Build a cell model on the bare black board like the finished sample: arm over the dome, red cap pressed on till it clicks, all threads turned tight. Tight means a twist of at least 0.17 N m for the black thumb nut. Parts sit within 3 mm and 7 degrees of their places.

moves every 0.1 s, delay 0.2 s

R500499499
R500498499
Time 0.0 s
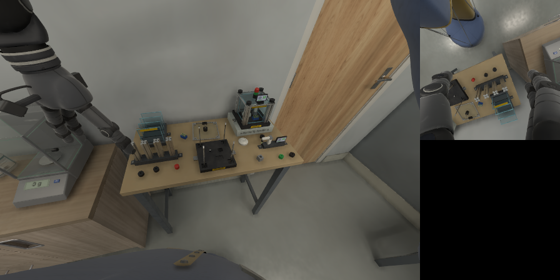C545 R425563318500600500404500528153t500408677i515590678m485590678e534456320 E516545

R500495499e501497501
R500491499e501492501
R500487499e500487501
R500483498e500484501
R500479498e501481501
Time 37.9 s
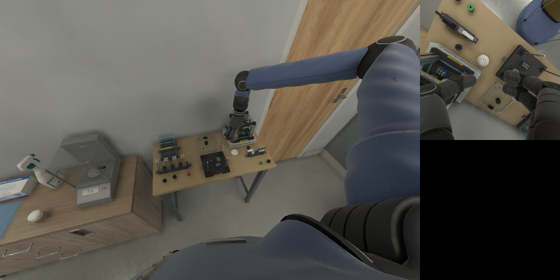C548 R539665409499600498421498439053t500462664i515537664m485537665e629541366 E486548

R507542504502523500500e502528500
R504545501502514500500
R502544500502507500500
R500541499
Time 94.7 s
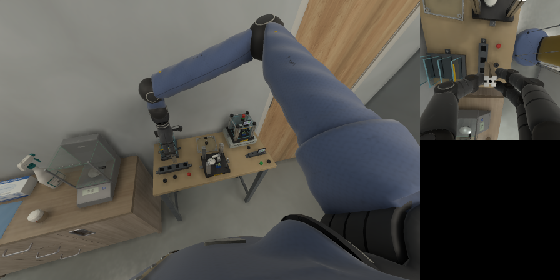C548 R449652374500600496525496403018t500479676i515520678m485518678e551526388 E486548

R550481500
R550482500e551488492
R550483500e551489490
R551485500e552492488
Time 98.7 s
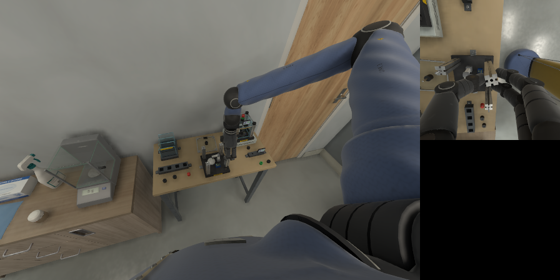C548 R523671375500600494520495402013t500481675i515520677m485511676e617533373 E486548

R500515498e506524499
R500507497e508521497
R500503497
R500503498
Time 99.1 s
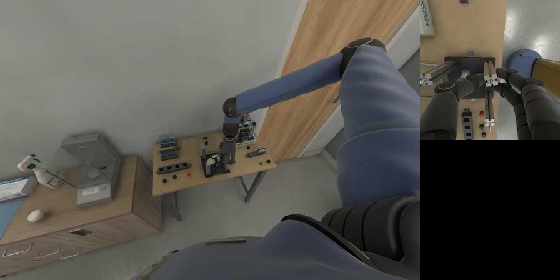C548 R523679375500600495520495402012t500481675i515519677m485511676e617542373 E486548

R500503498
hold
hold
R501499497
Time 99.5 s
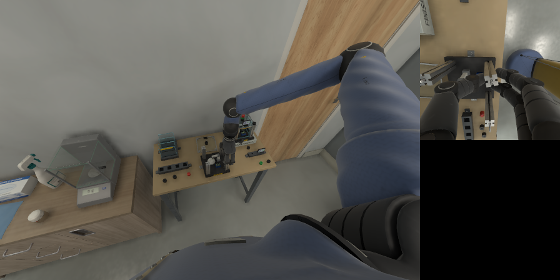C548 R523679376500600495520495402012t500481675i515520677m485511676e618543374 E486548

R500496497500501500500
R500496498500506500500
R499497498500510500500
R499497498500513500500
R499497499500513500500
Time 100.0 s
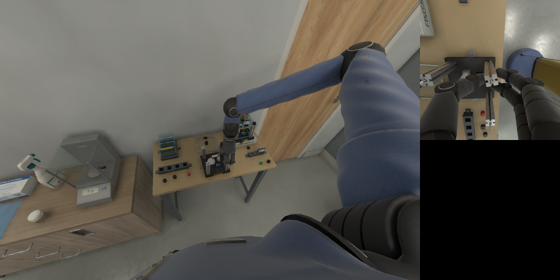C548 R523679375499600495515495401013t500481675i515520678m485512676e619543373 E486548

R499499499500508500500
R499501498t500509497i500489496
R499503498
R499503498
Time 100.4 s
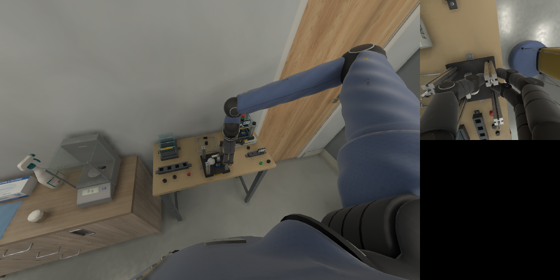C548 R522679376498600495501495400013t500481675i515519678m485511676e619545373 E486548

R499502498
hold
R499499498
hold
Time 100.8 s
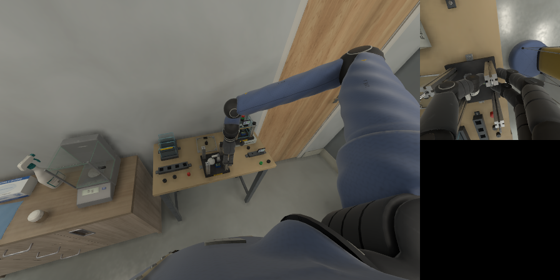C548 R522681376498600495501495400012t500481675i515519678m485511676e619545373 E486548

hold
Rt500504499i500494498
R499498498t500499500i500499500
Rt500499500i500501500m500502500
R499497498t500498500i500503500m500503500
R499489499t500497500i500504500m500505500
R499478499t500494500i500506500m500511501e504485497
R497468500t500494500i500504500m500511501
R492463500t500497500m500509501
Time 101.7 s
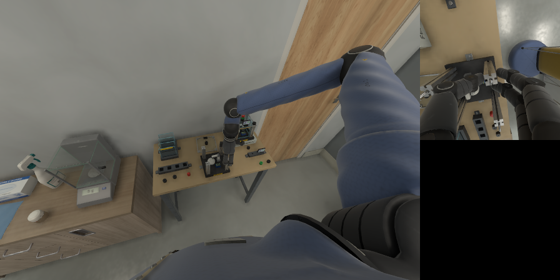C548 R522678375498600495501495400020t500477676i515523678m485515676e620542372 E486548

R479466504500499500500t500499501m500505501
R464473508500497500500
R453481512500496499500e457487519
R448487512501496499500e451490520
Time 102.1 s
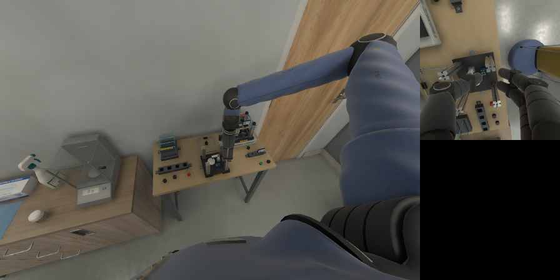C548 R516664377498600496502496400031t500472676i515526678m485526678e614535375 E486548

R447491512501497499500e452493518
R447492511501497500500
R448494511501496500500
R448496512502496500500
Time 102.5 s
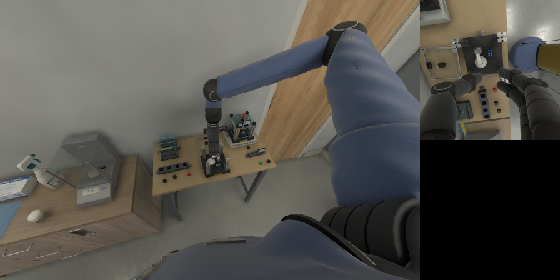C548 R496659382499600496507496400032t500472677i515526678m485526678e593531382 E486548

R447500512502496501500e452503511
R447501512502496501500e451501508
R448502512502497500500
R448503512502497500500
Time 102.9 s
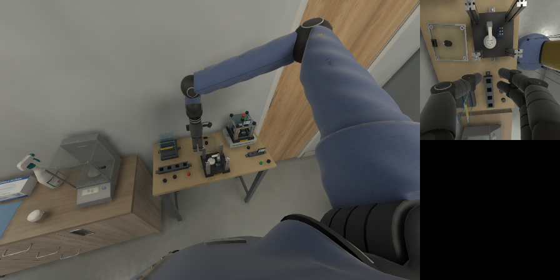C548 R474659388499600497513497401032t500472677i515526678m485526678e570531387 E486548

R447503512502496501500
R447506512501496501500
R448510512502496500500e447508499
R449513512502497500500
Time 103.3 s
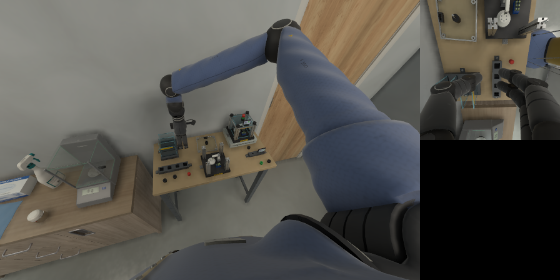C548 R452660394500600499518499402032t500472677i515526678m485526678e549533389 E486548

R451516511502497500500
R456521510502497500500
R470523506502498501500
R484521503
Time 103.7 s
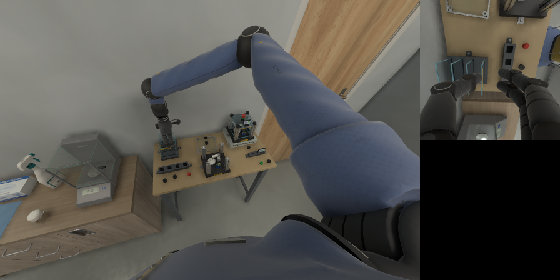C548 R431666399501600500523499403032t500472677i515526678m485526678e527538387 E486548

R496512501
R499504499
hold
hold
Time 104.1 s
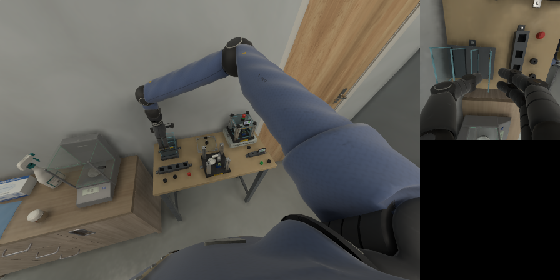C548 R425674401500600500524500403032t500472677i515526678m485526678e524543387 E486548

hold
R500506499t500506500i500495500m500495500
R500512499
R501513499t500506500i500495500m500495500
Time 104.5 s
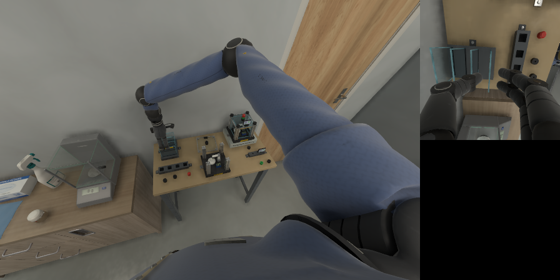C548 R425674401500600501524501403031t500473677i515526678m485526678e523544387 E486548

R500511500t500506500i500495500m500495500
R500510499t500505500i500495500m500495500
R500507498t500506500i500495500m500495500
R500504498t500505500i500495500m500495500
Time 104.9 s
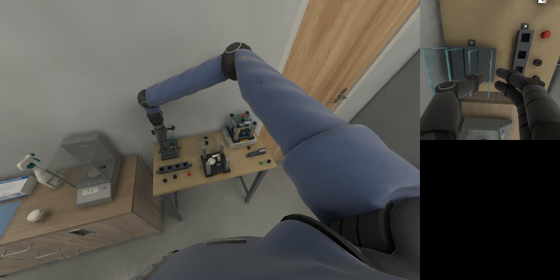C548 R425680402500600501524501403017t500481677i515520678m485519678e523548387 E486548

R499502499t500505500i500495500m500495500
R499501499t500506500i500495500m500495500
Rt500505500i500495500m500495500
Rt500504500i500495500m500495500
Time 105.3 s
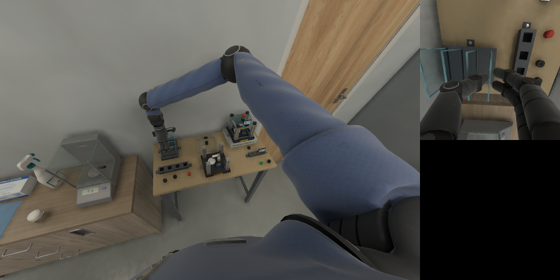C548 R425682402500600501524501403004t500487677i515514678m485514678e522549387 E486548

Rt500504498i500497499m500497499
Rt500511494i500493496m500492496
R499498499t500518491i500488494m500487494
R499488499t500519490i500486493m500486493e497492499
